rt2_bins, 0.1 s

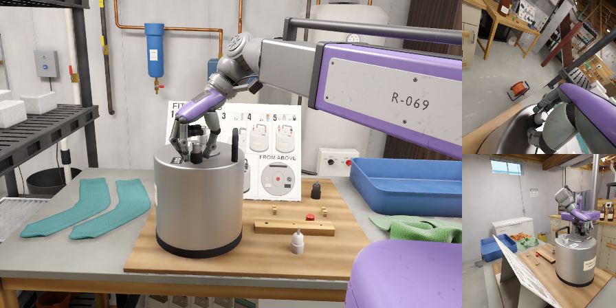R 481 448 248, 1 0 -100, -43 90 -1, 28, tips 15 26 121, 23 69 123, 6 69 123, -9 31 78, -18 32 70. Base. Camera -218 324 490, 94 7 -32, 8 -100 3

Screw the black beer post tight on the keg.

0 128 128 128 128 128 128 177 128 128 128 128 128 128 128 128 128 128 128 128 128 128 128 128 128 128
